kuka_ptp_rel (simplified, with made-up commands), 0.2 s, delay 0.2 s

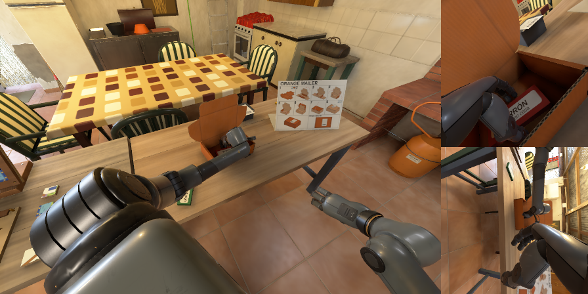R joints 18 50 -42 122 47 -41 -54, 541 -69 144, 67 8 -74, -11 99 2, 59, tips 17 9 123, 27 84 125, 6 85 125, -16 85 121. L joints 21 28 -17 71 -3 -75 78, 619 417 22, 0 -1 -100, -51 -86 1, 70, tips 17 -2 124, 27 -89 125, 6 -89 125, -16 -89 121. Torso joints 725. Base. Head 40 46. Camera 112 53 681, 53 45 -71, 65 -76 0

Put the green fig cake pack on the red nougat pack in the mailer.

R: GRIP(58.7)
L: PTP_REL {A1 -0.32, A2 0.66, A3 1.12, A4 3.81, A5 0.61, A6 -2.97, A7 -1.78}
L: GRIP(76.7)
L: SET_thumb({thumb_x -0.2, thumb_y 4.0, thumb_z 0.0})
L: SET_index({index_x 0.4, index_y -4.1, index_z 0.0})
L: SET_middle({middle_x 0.0, middle_y -5.7, middle_z 0.0})
L: SET_ring({ring_x -0.5, ring_y -5.2, ring_z 0.0})
